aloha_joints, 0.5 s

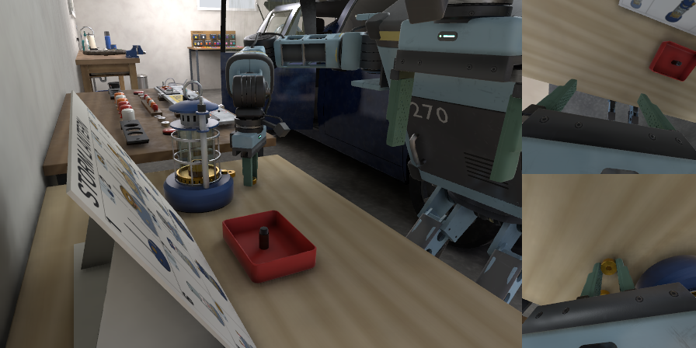R joints 119 59 -103 120 -97 78 -72, 433 -274 15, 0 0 -100, 72 69 0, 26. L joints 131 49 -79 107 -77 106 -119, 476 242 238, 0 0 -100, 0 -100 0, 110. Torso joints 370. Base. Camera 808 465 349, -45 -82 -36, -88 48 0
[2.285, 0.852, -1.375, 1.864, -1.341, 1.854, -2.084, 1.00, 2.078, 1.036, -1.806, 2.098, -1.699, 1.364, -1.260, 0.23, 0.370, 0.000, 0.000, 0.000]

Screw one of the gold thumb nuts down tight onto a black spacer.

[2.285, 0.852, -1.375, 1.864, -1.341, 1.854, -2.083, 1.00, 2.100, 1.043, -1.788, 2.112, -1.672, 1.392, -1.267, 0.00, 0.370, 0.000, 0.000, 0.000]
